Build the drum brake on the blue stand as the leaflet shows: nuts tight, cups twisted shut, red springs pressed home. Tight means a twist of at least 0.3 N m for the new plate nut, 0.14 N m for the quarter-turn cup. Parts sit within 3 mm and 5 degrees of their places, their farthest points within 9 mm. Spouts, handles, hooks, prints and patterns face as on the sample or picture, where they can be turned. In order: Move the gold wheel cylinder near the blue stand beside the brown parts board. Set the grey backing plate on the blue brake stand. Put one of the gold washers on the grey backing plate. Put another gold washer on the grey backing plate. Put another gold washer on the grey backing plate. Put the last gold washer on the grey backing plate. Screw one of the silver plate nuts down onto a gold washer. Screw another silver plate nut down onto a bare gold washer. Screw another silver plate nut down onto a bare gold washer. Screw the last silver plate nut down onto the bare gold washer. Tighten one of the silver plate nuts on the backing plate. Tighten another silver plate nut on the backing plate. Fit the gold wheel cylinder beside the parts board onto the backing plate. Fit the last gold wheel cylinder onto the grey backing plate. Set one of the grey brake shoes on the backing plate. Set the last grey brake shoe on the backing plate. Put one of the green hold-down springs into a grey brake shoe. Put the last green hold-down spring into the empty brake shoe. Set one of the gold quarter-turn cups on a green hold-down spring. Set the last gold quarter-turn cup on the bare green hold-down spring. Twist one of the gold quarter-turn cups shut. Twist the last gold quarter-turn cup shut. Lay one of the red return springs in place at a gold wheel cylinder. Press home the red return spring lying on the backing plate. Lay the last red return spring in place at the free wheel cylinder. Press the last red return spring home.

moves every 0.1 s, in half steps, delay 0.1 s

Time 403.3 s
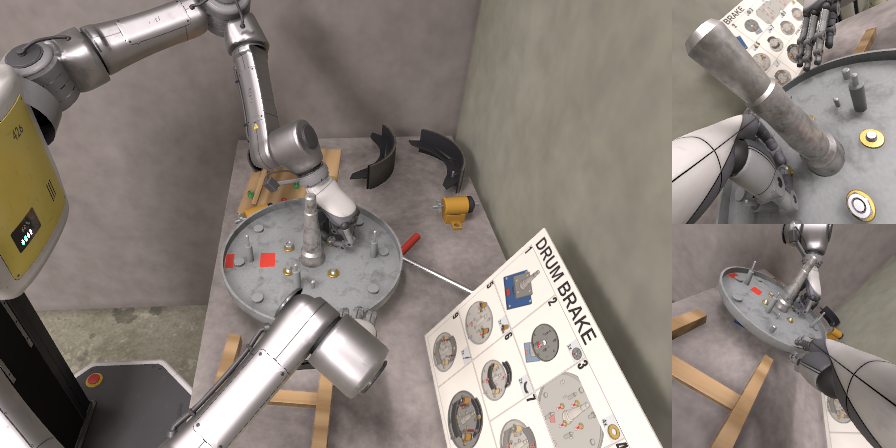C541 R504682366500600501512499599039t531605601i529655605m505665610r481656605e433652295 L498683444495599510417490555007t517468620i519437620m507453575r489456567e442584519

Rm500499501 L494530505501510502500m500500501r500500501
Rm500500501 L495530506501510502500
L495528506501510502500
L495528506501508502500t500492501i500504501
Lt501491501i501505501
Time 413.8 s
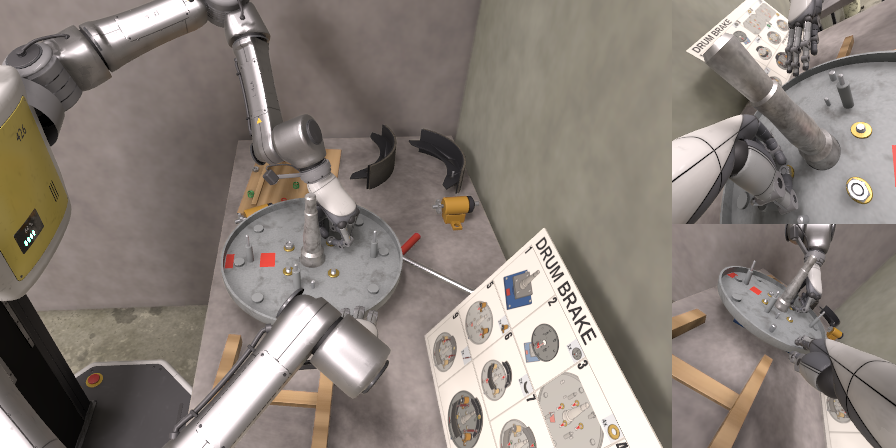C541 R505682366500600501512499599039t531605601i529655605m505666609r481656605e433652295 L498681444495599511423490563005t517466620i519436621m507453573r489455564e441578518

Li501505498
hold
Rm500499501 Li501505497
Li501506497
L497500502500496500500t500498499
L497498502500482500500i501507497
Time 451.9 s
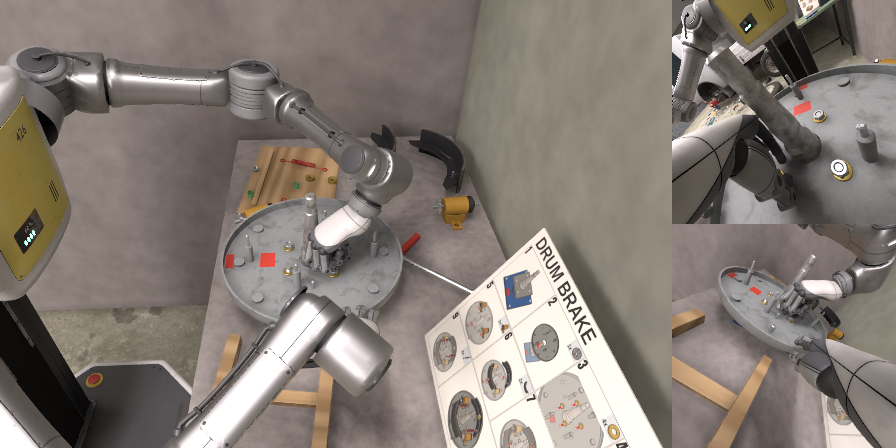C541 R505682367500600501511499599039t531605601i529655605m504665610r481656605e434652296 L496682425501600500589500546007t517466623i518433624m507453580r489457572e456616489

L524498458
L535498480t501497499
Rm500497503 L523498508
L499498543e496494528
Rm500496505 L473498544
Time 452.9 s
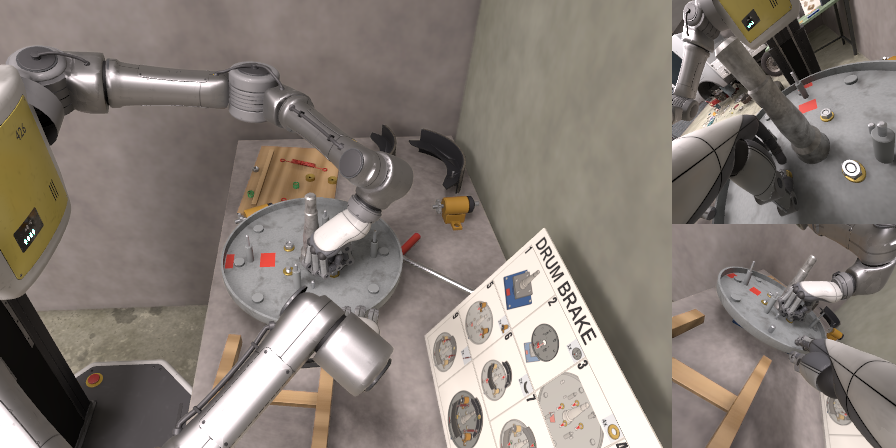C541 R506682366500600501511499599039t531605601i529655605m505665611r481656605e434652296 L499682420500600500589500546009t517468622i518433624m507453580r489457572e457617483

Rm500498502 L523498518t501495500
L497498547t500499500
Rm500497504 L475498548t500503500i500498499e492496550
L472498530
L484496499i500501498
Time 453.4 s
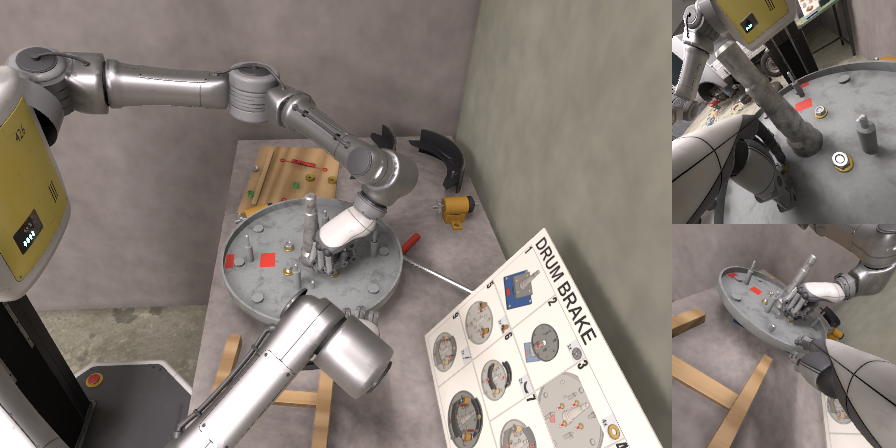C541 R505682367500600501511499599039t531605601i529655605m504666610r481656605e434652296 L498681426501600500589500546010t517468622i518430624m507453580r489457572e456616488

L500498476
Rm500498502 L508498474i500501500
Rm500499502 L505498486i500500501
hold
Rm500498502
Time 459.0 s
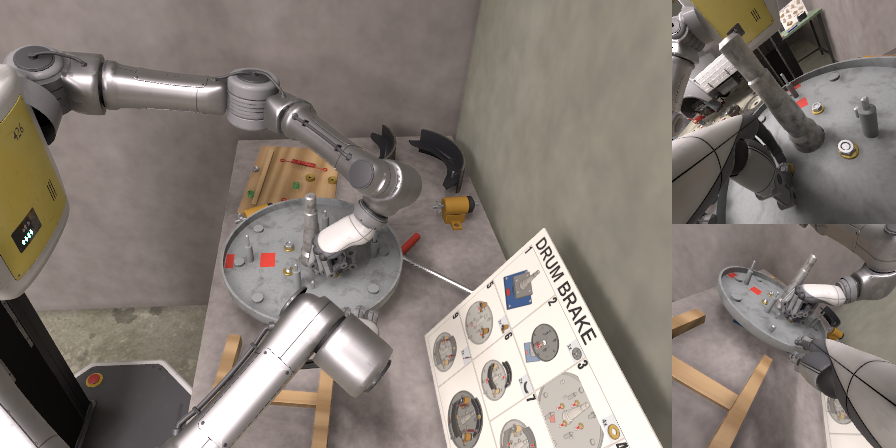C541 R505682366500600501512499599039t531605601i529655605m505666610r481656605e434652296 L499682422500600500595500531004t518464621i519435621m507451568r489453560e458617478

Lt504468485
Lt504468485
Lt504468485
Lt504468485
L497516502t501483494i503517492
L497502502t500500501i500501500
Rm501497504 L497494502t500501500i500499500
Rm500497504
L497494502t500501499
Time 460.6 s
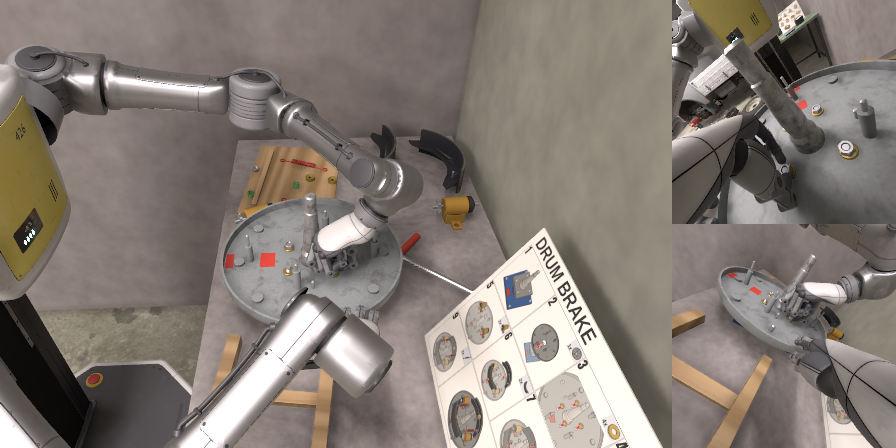C541 R505682366500600501511499599040t531605601i529655605m505666610r481656605e434652296 L499681422500600500596500529006t517465620i519434622m507451568r489453560e458616478

Rm500494506
Rm500495505
Rm500498502
L498498501499494498500
L498498501499484498500
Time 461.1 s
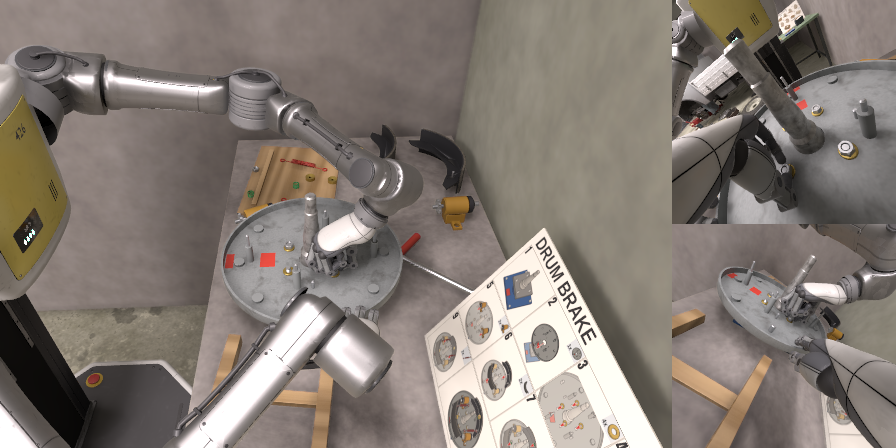C541 R505682366500600501511499599039t531605601i529655605m505666610r481656605e434652296 L499681422500600500595500531006t517465620i519434622m507451568r489453560e458616479

L497500502500482500500t500501502i499497502m500502513r500503511
L497502502t499499501i500502500m500502512
Lt501490498i502511496m500500506r500501506
Rm500497503 Lt502477491i504523488m500499497r500499498
Lt503469485i506529481m500500496r500500497
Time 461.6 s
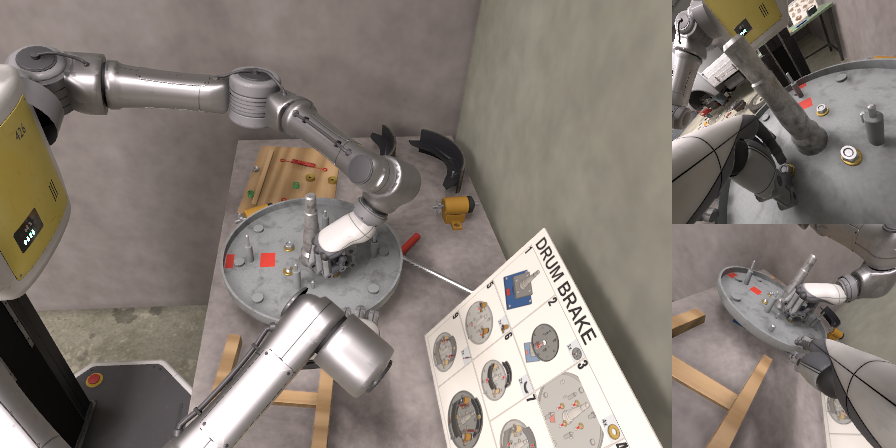C541 R505682366500600501511499599039t531605601i529655605m505666610r481656605e434652296 L499682422500600500592500538003t517464621i520436622m507453577r489456568e457617481

Lt503470485m500500497r500500497
L497506502t504468484i505529481m500500497r500500497e500500493
Rm499497504 L498520501t504468484i505529481m500500497e499504488
L498526501500504500500t504468484m500500497r500499497e498512484
L498524501500510500500t503468485m500500497r500499497
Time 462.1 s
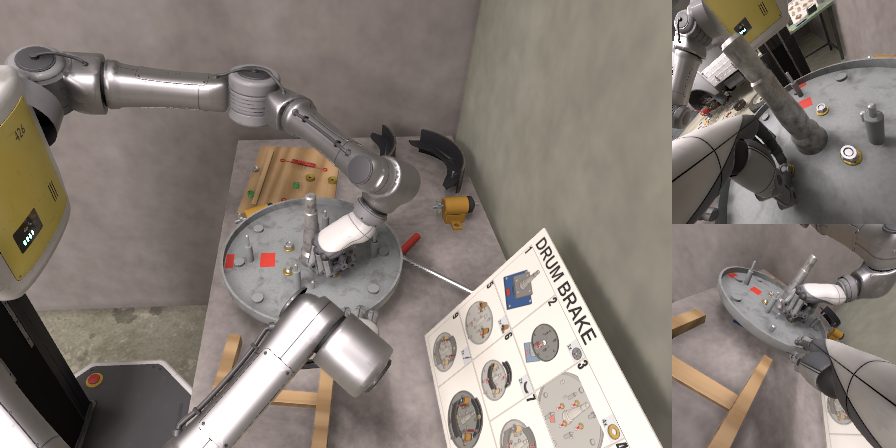C541 R505682366500600501511499599039t531605601i529655605m504666610r481656605e434652296 L499682422501600500593499537003t517464621i519435622m507453571r489455563e458616481

Rm501497503 L497522502500514503500t503468485m500500497r500499497
L497522502500516503500t503468485m500499498r500499498
L497522502501518502500t504468485m500499498
L497522502500518500500t504468485m500499499r500499499
L497522502500520500500t504468485
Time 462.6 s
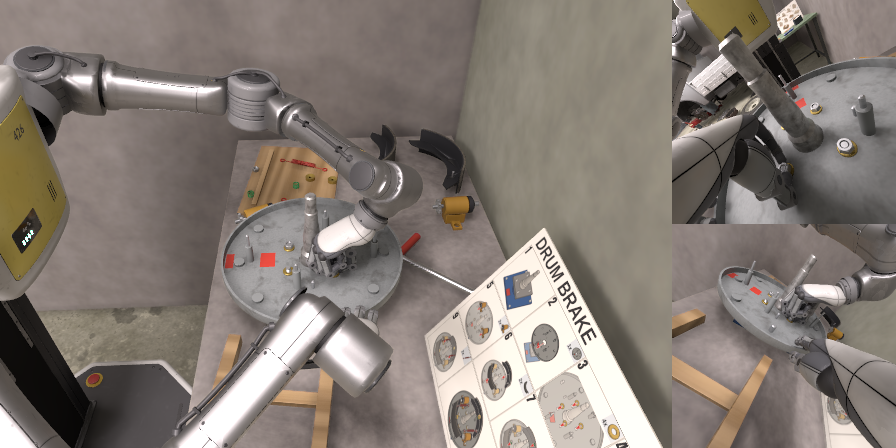C541 R505682366500600501511499599039t531605601i529655605m504666610r481656605e434652296 L499682422500600500597500526004t517464621i519435621m507452568r489454561e458616477

Rm501497503 L497522500500520500500t504468485
L497522500501520502500t504468485
L496520501498520501500t504468485
L496520501498520501500t504468485
Rm501497504 L496520501500520500500t504468485
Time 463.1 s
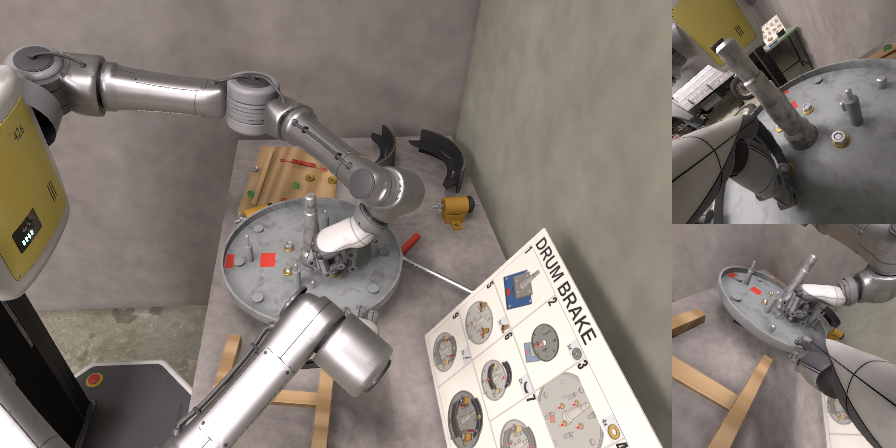C541 R505682366500600501511499599039t531605601i529655605m505666610r481656605e434652296 L499682422500600500599500511004t517464620i519435621m507452568r489453560e458616473

L496520501500516500500t504468485
Lt504468485
Lt504468485
Lt504468485
Lt504468485
Lt504468485
Lt504468485
L497514500t501483494i503517493
L497500500t500501500i500501500e502492489
L497494500i500499500e501480492
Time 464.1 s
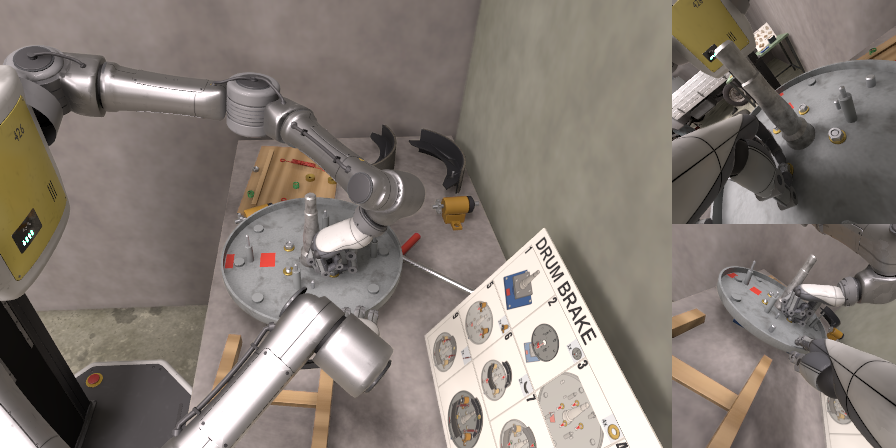C541 R505682366500600501511499599039t531605601i529655605m505666610r481656605e434652296 L499682422500600500600500506005t517464621i519434622m507452568r489453560e459616472

Le503480488
L497494502t500501500
Rm499496503 L497496502500502500500
L497496502
hold
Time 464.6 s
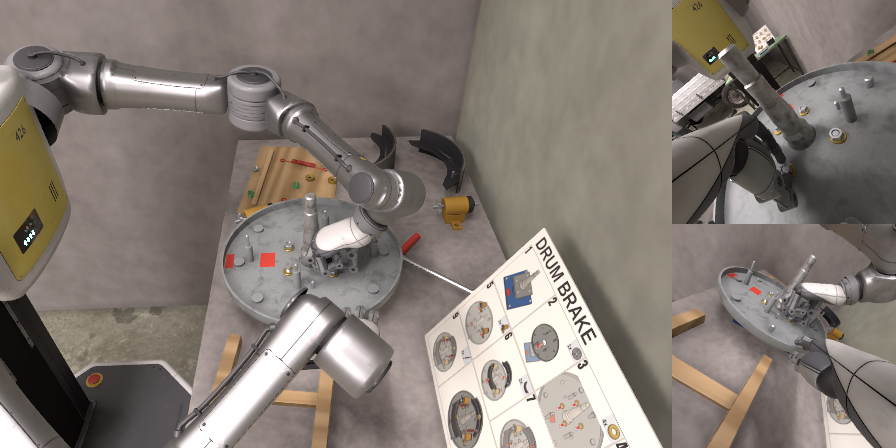C541 R505682366500600501511499599039t531605601i529655605m505665610r481656605e434652296 L499681422500600500600500505007t517465621i519433622m507452568r489453560e459613472

Li500502500
Rm500498503
hold
Rm499497504 Li500502499
Rm499496505
hold
Li500501499
L497488502
Rm500496504 L497466502
L497434502i500499500m500500501r500501501
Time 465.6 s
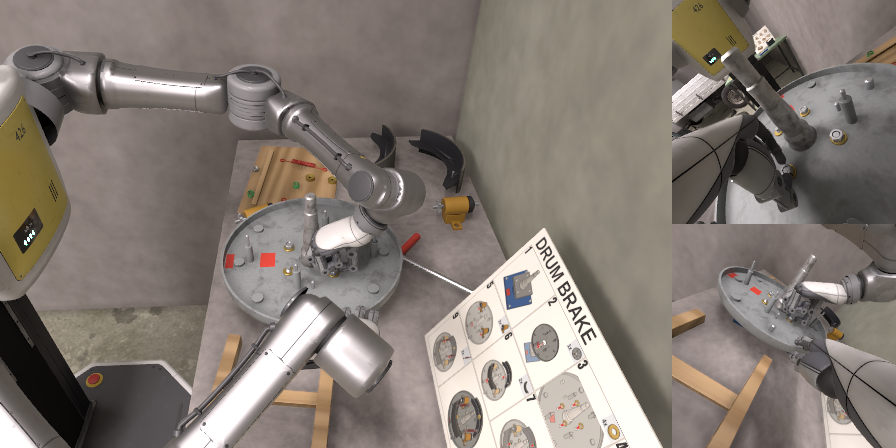C541 R505682366500600501511499599039t531605601i529655605m505666610r481656605e434652296 L499679422500600500600500505006t517466621i519435621m507452568r489453560e459611473

Re505502506 L497406502t500501501i500497502m500501506r500502505e504436499
L498384504t499502501i499497502m500502508r500501506e504412495
L497372502i499497502m500501508r500501506e498414494
L492368513498494501500t500502501m499500506r500501506e494426512
L484374529498488501500e491430531
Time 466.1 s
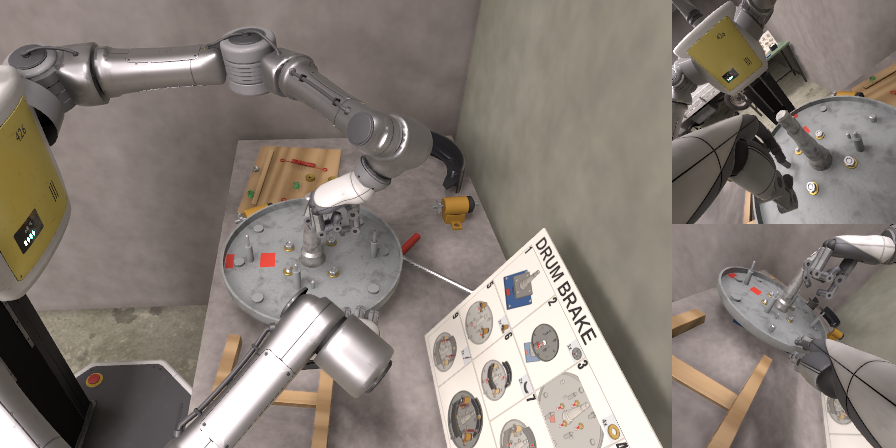C541 R505682366500600501511499599039t531605601i529655605m505665610r481656605e434652296 L498650423501600500600499506009t517467622i518430623m507453578r489456568e459591476

L472392557500478500500t500502500i500498500m500500502r500501503
L460422584501466502500
L452460607500456503500m500500501
L445498619500452503500t500501500e444490647
Rm500497504 L442526621498450501500e433498645
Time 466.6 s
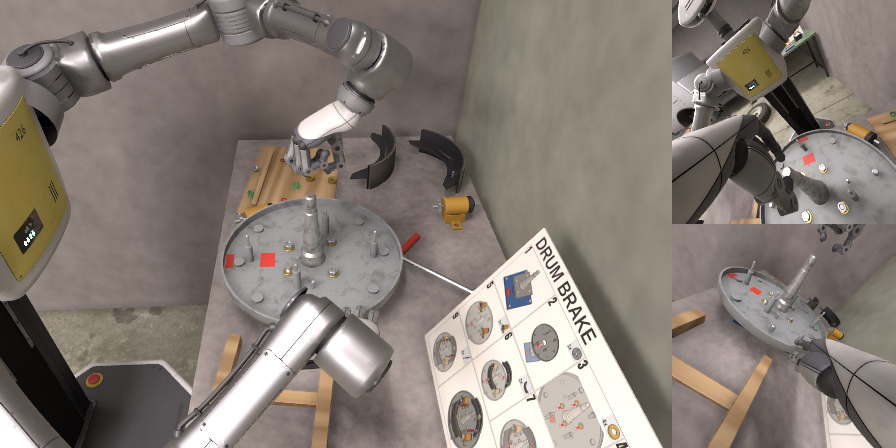C541 R505682367500600501511499599039t531605601i529655605m505665610r481656605e434652296 L489633444501600500594499535012t516469622i518428624m507453580r489457571e449580505

L443542618498450501500e424510637
L444548617500452503500e417518624
L446552616500452503500e411518612
L446556613498454501500e405516601
Rm500497503 L447556610498454501500e401512589
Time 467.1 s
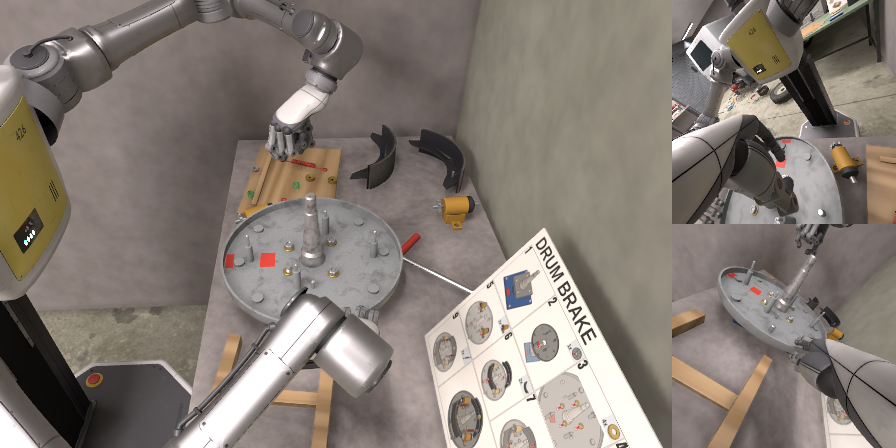C541 R505682367500600501511499599039t531605601i529655605m505665611r481656605e434652296 L473647476501600500567500574013t516470622i518428624m507453580r489457571e425582538

L447558608501454502500
L447560608501456502500
L448562605500456500500
L449564604500456500500
L449566604500456500500e414504535
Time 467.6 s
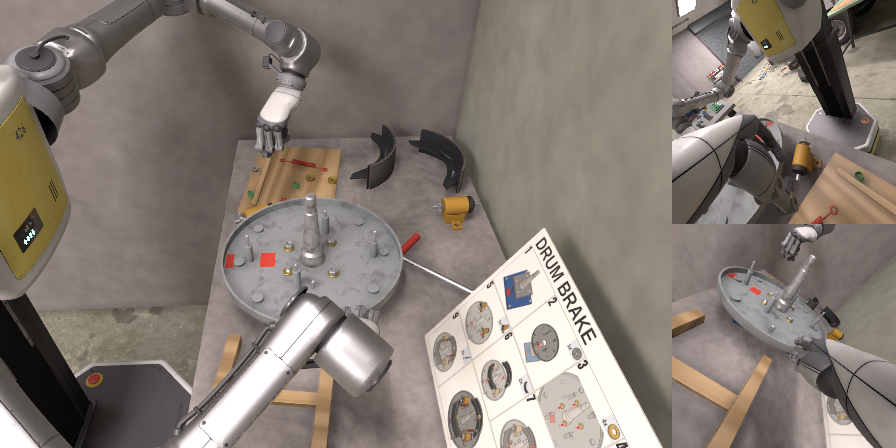C541 R505682367500600501511499599039t531605601i529655605m505665611r481656605e434652296 L460664504500600500533500594013t516470622i518428624m507453580r489457571e398585555

L451568602500458500500e418498527
L451566602502458499500e426500521
L451566602502456499500e433500517
Rm500498502 L452564597500460500500
L456560586500464500500
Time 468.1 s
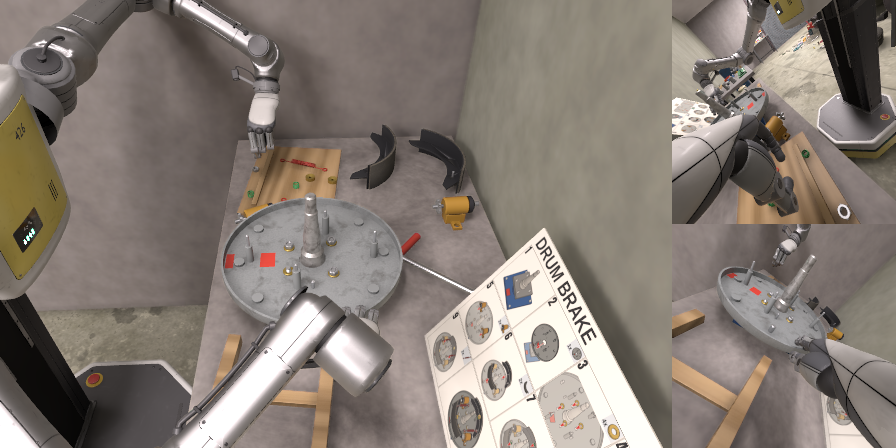C541 R505682367500600501511499599039t531605601i529655605m504665610r481656605e434652296 L448681530500600499496501600013t516470622i518428624m507453580r489457571e379584560

L467552566502472499500
L481542536502484499500
L491528511503494500500
L498512501
L499502498
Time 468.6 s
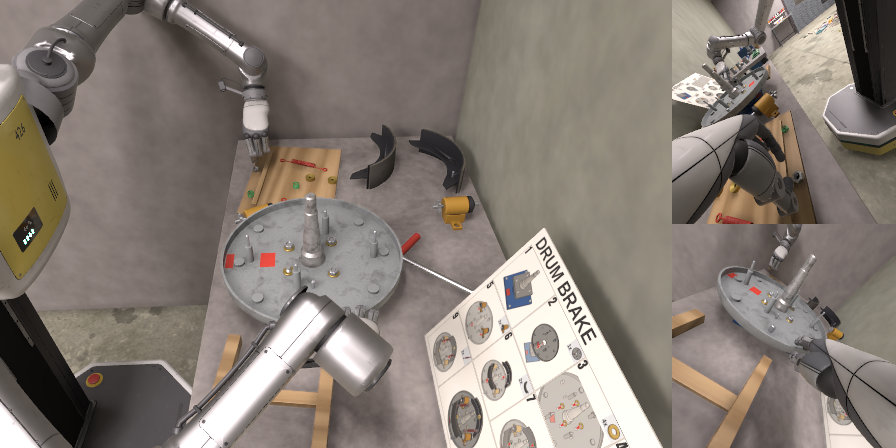C541 R505682367500600501511499599039t531605601i529655605m505665610r481656605e434652296 L445690537500600500485500599013t516470622i518428624m507453580r489457571e376586561

Rm500498502 L499498498500500500500
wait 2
Rm500498503
hold
Rm500498503
L499496496
L501496494
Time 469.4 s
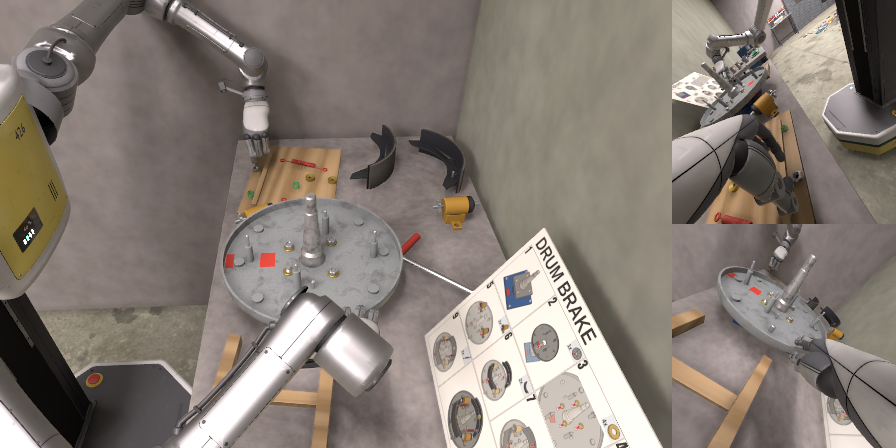C541 R505682367500600501511499599039t531605601i529655605m505666610r481656605e434652296 L445690537500600500485500599013t516470622i518428624m507453580r489457571e376586561

Rm500499502 L499498496
hold
Rm500498502
Rm500496504
Rm500497503 L499510498
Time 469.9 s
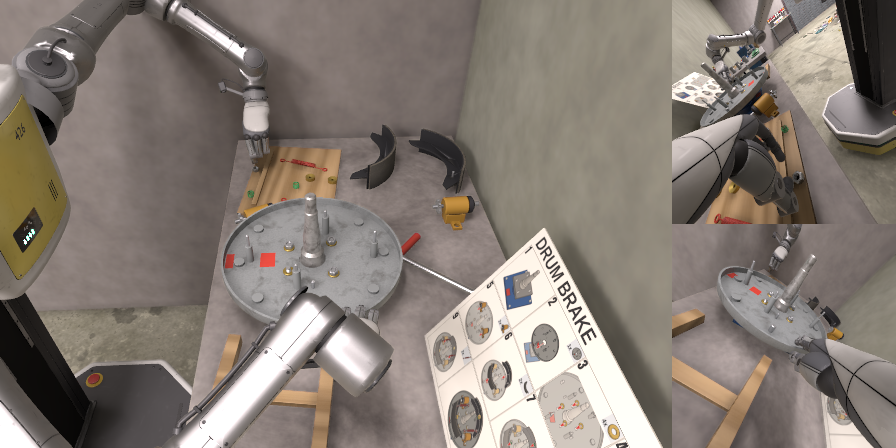C541 R505682367500600501511499599039t531605601i529655605m505666610r481656605e434652296 L445690537500600500485500599013t516470622i518428624m507453580r489457571e376586561

Rm500498502 L497526500499498498500
L496536498
L498534497
L499530498
L499524498t500499500i500501500
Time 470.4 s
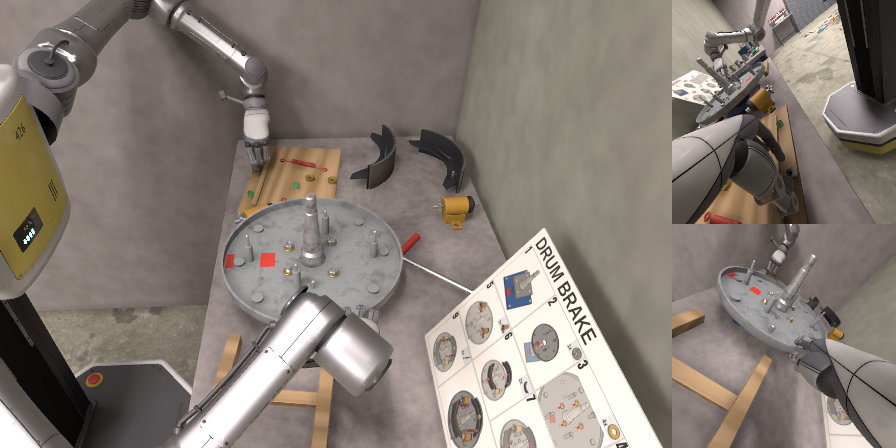C541 R505682367500600501511499599039t531605601i529655605m505666610r481656605e434652296 L445697537500600499484501599013t516470622i518428624m507453580r489457571e379590561

L498514497
Lt500496500i500504499m500500499r500500499
Lt501494498i501506498m500500497r500500497
L499502498t500493498i501507498m500500496
Rm500497503 L499500498t500494498i501506498m500500496r500500497
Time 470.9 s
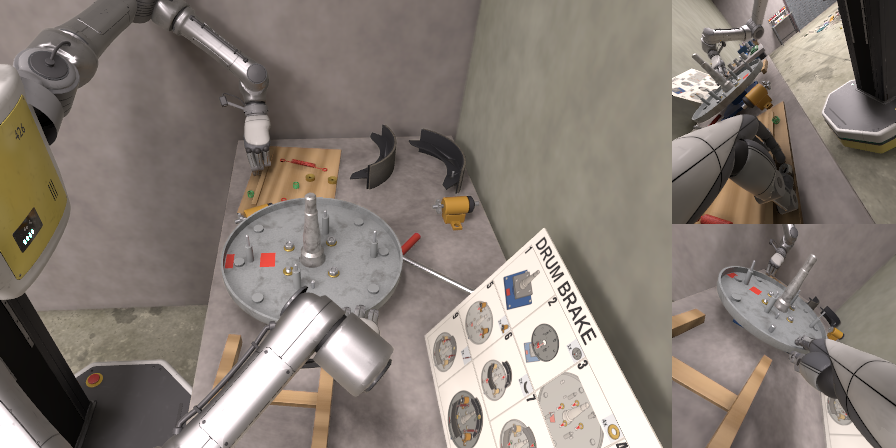C541 R505682367500600501511499599039t531605601i529655605m505666610r481656605e434652296 L445700536500600499484501599005t517465621i519434622m507454577r489457569e380591561

Lt500495499m500500497r500500497
Lt500495499m500500497r500500497
Lt500495499i501505499m500500497r500499497
Lt500495499m500500497r500499497
Rm500497504 Lt500495499m500500497r500499497
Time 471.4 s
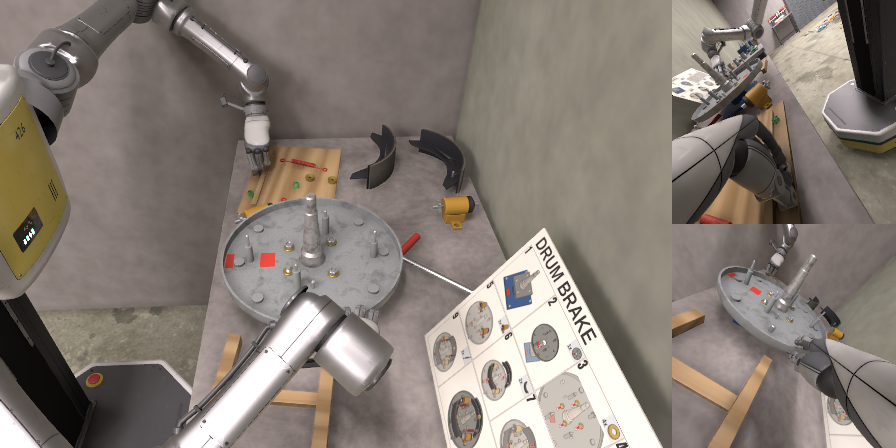C541 R505682367500600501511499599039t531605601i529655605m505666610r481656605e434652296 L445700536500600499484501599004t517464621i519434622m507453572r489456564e380591561

L499496498t500494499m500499497r500499497
L496482495502502499500
L495464486502506499500
L486450461500518500500t500494498i500506498m500499499r500498499
L474448427500530500500
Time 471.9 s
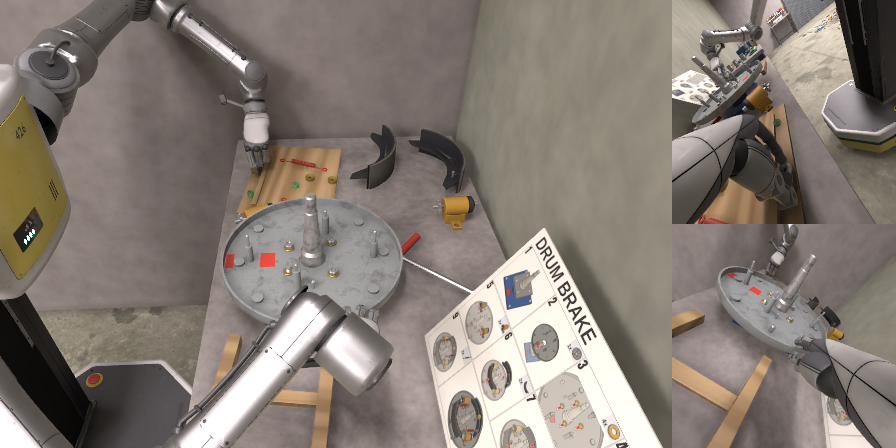C541 R505682367500600501511499599039t531605601i529655605m505666610r481656605e434652296 L443694533501600500490500599004t517464622i519434622m507452569r489454561e377588561

L465452401500542500500e502482496
L459454386501550502500e514486495
L459456379500554503500e528492494
L458456377498554501500
Rm500497503 L462456377498554501500
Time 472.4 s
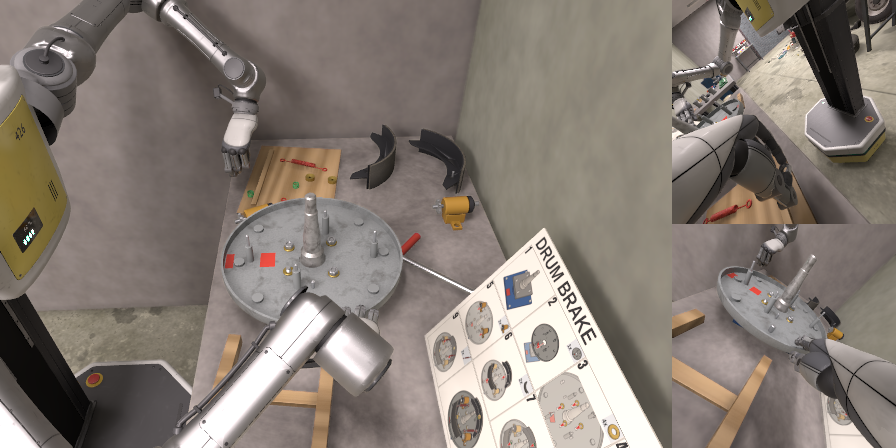C541 R505682367500600501511499599039t531605601i529655605m505666610r481656605e434652296 L434682505501600500532500595005t517464622i519434623m507452568r489453560e380585560

L468456375498556501500
L482456373498560501500e603514472
L496458372498562501500e630512455
L517462374498564501500
L534464377498564501500
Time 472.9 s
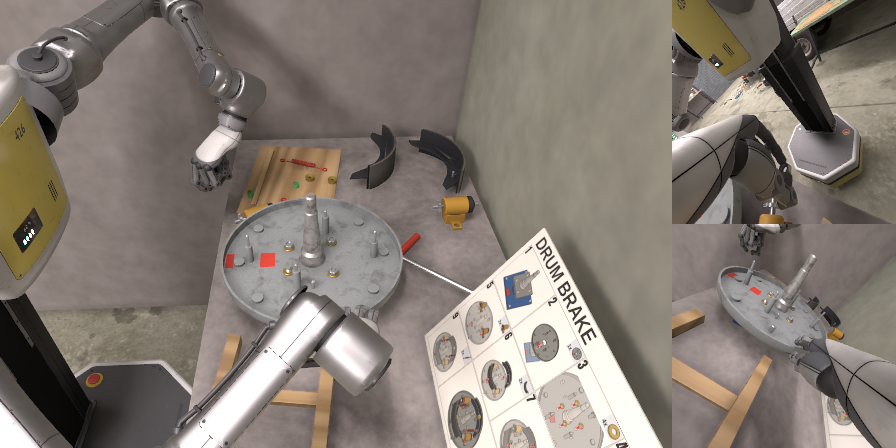C541 R505682367500600501511499599039t531605601i529655605m505666610r481656605e434652296 L431673476501600500572499569005t517464622i519434623m507452568r489453560e407587551

L552468381498564501500
L568472389500564500500e648516377
L581476397500560500500e630512369
Rm500497504 L589478405500558500500e608512367
L596482411500556500500e592512361
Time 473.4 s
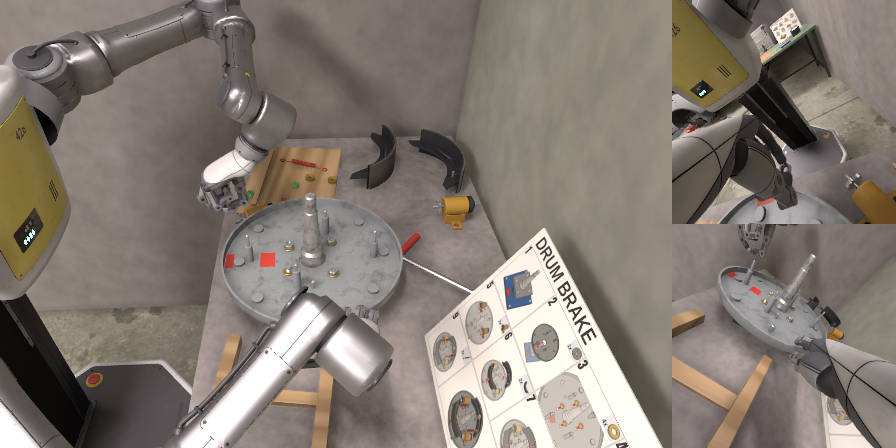C541 R505682367500600501511499599040t531605601i529655605m505666609r481656605e434652296 L450665446499600500599501514005t517464622i519434623m507452568r489453560e442591521

Rm500496504 L598484414499556498500
Rm500497503 L596492418500554497500
Rm500496504 L591502424500550497500
L568526443500538497500e533530392
L543548467500524497500e517536431
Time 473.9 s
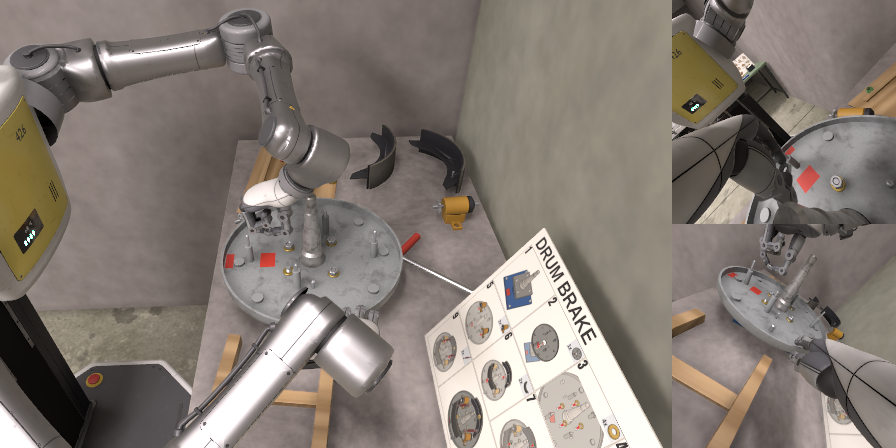C541 R505683366500600501511499599039t531605601i529655605m505666609r481656605e434652296 L472664426498600500596502472005t517464622i519434623m507452568r489453560e457596487

L521554488499512496500e509534464
L507548500e505528484
L501530504e502518496
Rm500496505
hold
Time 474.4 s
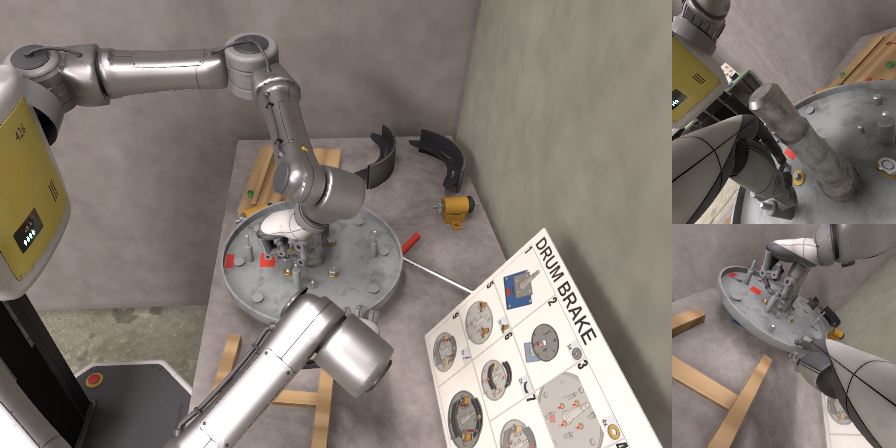C541 R505682366500600501511499599039t531605601i529655605m505666610r481656605e434652296 L476675423500600500594500465005t517464622i519434623m507452568r489453560e458602483

hold
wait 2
Rm500496504
L497498507t500494499i501507498
Rm500495504 Lt500494499
Lt500493498
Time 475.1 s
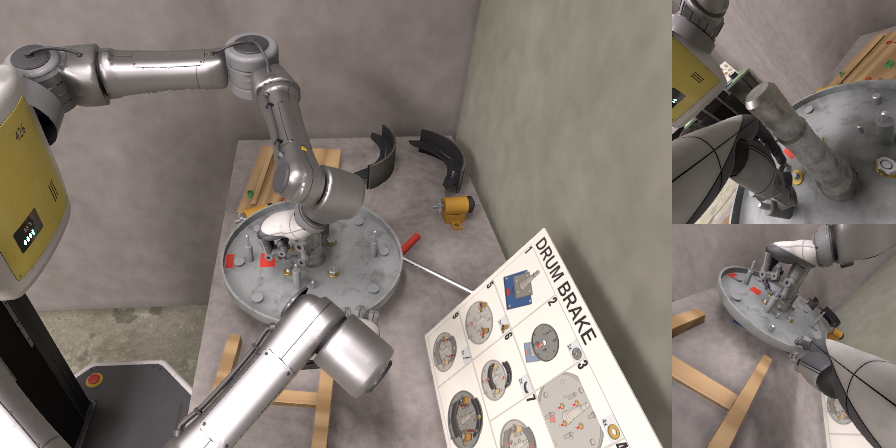C541 R505682366500600501511499599039t531605601i529655605m505666610r481656605e434652296 L476674424500600500594500465005t517464622i519435623m507452568r489453560e458602483

L497500502
Rm500494506 Lt500492497
Rm500495506 Lt500492497
L498506501t500493498
L499516498500502500500t500493498
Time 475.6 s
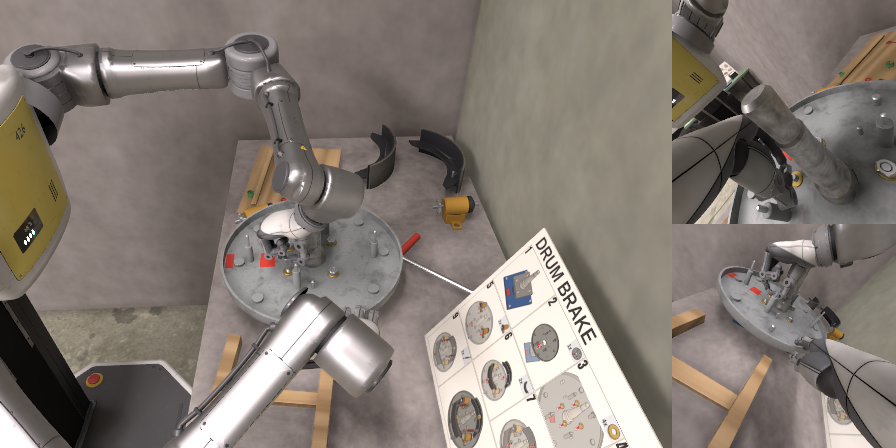C541 R505682366500600501511499599039t531605601i529655605m505665610r481656605e434652296 L476675424500600500594500465005t517464622i519435623m507452568r489453560e458602484

L499522498500504500500t500493498
L497520500t500493498
L497516502t500493498
L497514502t500493498
Rm499495506 L498510501t500496499i500503499
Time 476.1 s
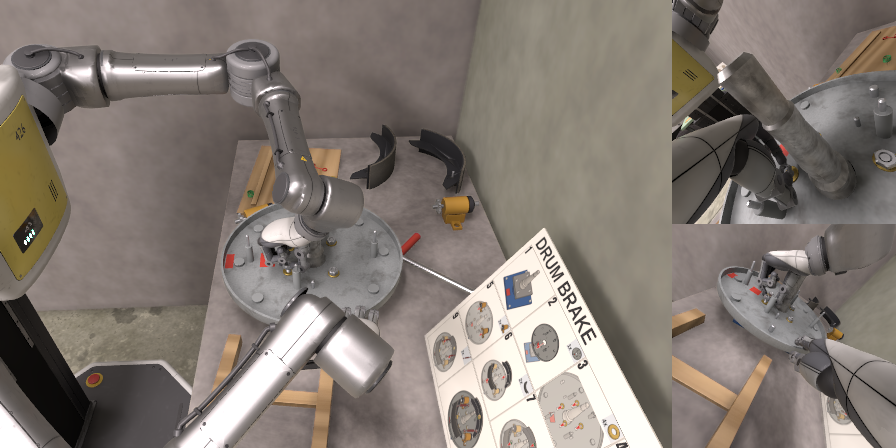C541 R505682366500600501511499599039t531605601i529655605m505665610r481656605e434652296 L476680424500600500593500463005t517464622i519435623m507452568r489453560e458605482

Lt500499500i500499500
Rm500496505 L499502508500498500500t500501500
Rm500496505 L503500518i500499500
L500498524500496500500
Rm500497504 L490496524
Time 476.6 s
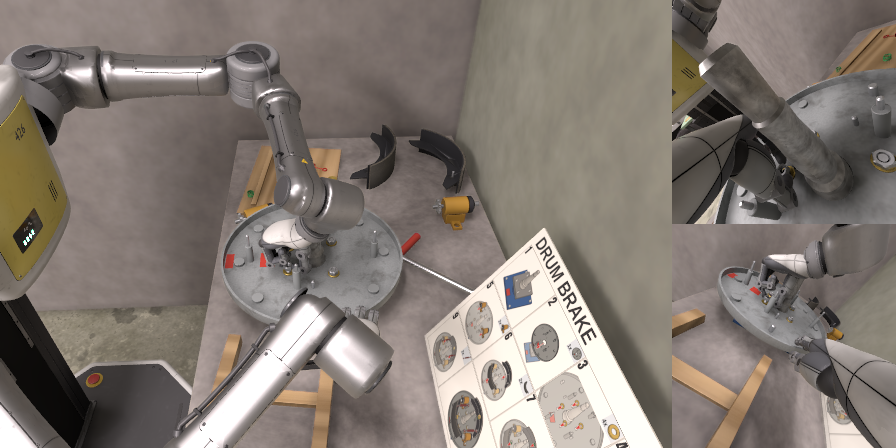C541 R505682366500600501511499599039t531605601i529655605m505666610r481656605e434652296 L477681425500600500593500464007t517466622i519434623m507452568r489453560e458606484

Rm500495506 L481496504
Rm500493507 L478498469
Rm499496504 L491500454e507502458
Rm499493507 L508500457t501495499
Rm499497502 L526498496t501494499
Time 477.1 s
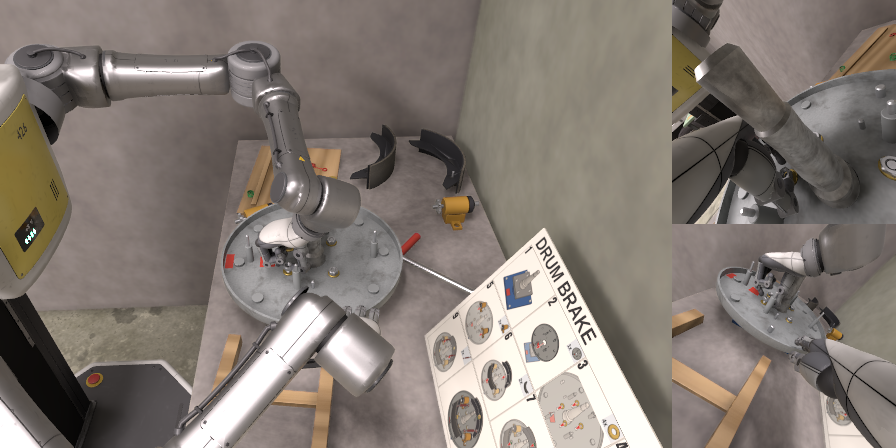C541 R506682367500600502511498599039t531605601i529655605m505665612r481656605e433651296 L475681422500600500594500466009t517468622i519434623m507452568r489453560e459606480

Rm499497502 L530498535t500498500m500501504r500502504
L512498551t500501500i500501500m500501505r500502505
Rm500497504 L483500542t500501500i501506498
Rm500496505 L465500503m500500503
Rm500496504 L468498469r500500501e504500482
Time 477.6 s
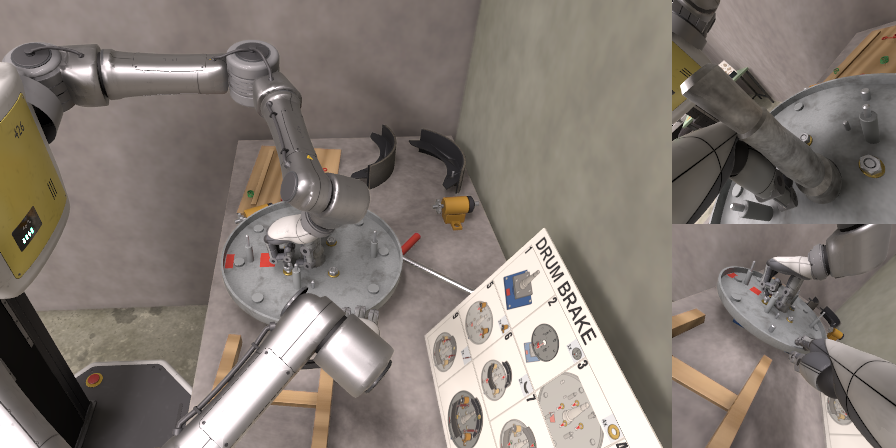C541 R505682366500600501511499599039t531605601i529655605m505665611r481656605e433651296 L475681427500600501594500465007t517466622i518433623m507453573r489455565e458606486

Rm500497503e507502503 L487498455e508502460
L509500461e508506453
L529496499t501495499
L529500536t500499500i500500501m500500502r500501502
L509498550i500501500r500501503
